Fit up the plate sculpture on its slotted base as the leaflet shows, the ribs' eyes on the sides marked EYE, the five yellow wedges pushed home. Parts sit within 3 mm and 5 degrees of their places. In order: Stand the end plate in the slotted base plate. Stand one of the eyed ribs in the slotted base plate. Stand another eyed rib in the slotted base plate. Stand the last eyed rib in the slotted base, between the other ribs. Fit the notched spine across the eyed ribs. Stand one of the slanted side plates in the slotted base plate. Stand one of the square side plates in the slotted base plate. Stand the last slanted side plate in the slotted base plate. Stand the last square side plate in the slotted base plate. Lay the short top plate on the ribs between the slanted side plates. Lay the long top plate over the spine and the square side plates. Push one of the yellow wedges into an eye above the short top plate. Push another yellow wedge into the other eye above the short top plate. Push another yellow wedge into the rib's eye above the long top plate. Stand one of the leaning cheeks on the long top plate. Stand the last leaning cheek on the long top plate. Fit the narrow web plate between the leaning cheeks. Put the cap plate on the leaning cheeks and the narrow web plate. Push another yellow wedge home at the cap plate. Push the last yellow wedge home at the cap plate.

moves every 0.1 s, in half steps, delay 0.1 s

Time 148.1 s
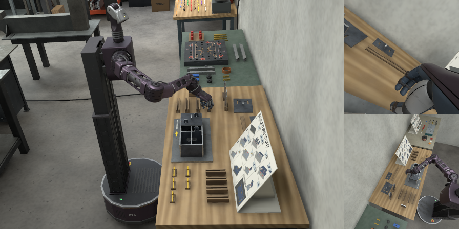C534 R532775669500600500595500469019t512523605i520555606m505555605r492534555l483532549e463718627

Rl500500501
hold
hold
hold
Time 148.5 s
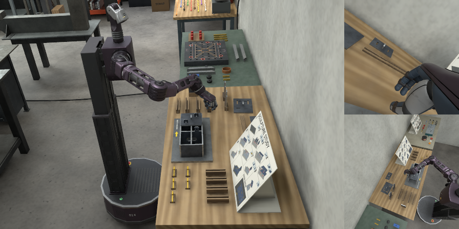C534 R534776669500600500594500467019t512523605i520555606m505555605r492534556l482532550e465719629

B503499503
B513495510
B528490520
B540487529
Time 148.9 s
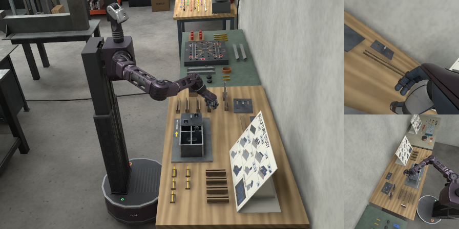C534 R543775672501600500596499471019t512523605i520555606m505555605r492534556l482532550e473719629

B549484535
B554483538
B554483539
B548484535
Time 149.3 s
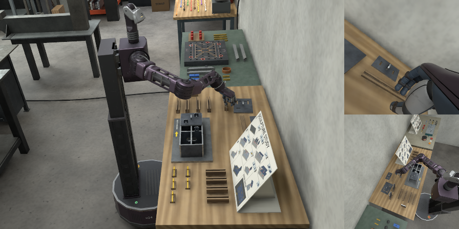C534 R573776682500600500598500483019t512523605i520555606m505555605r492534556l482532550e507719631

B539486529
B528491521
B515495511
hold
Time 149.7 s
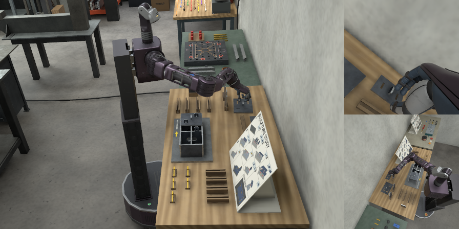C534 R586776688500600500599500488019t512523605i520555606m505555605r492534556l482532550e526719633

hold
hold
hold
hold
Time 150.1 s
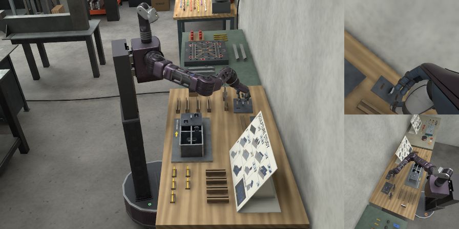C534 R584775687500600500599499488019t512523605i520555606m505555605r492534556l482532550e525719633

hold
hold
hold
R503504529
